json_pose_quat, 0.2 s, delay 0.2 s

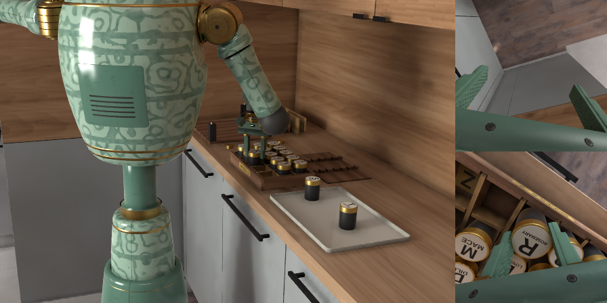R 348 -292 79, -1 -1 -100, 25 97 -2, 47. L 426 369 364, 0 0 -100, 0 100 0, 110. Base. Camera -1504 -577 674, 93 19 -30, 21 -98 1
{"right": {"position": [0.348, -0.292, 0.079], "rotation": [0.003, -0.126, -0.992, 0.008], "gripper": 0.047}, "left": {"position": [0.426, 0.369, 0.364], "rotation": [0.000, -0.001, 1.000, 0.000], "gripper": 0.110}, "base": [0.000, 0.000, 0.000]}

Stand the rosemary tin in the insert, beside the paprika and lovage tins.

{"right": {"position": [0.348, -0.292, 0.062], "rotation": [0.000, -0.126, -0.992, 0.008], "gripper": 0.041}, "left": {"position": [0.425, 0.369, 0.364]}}
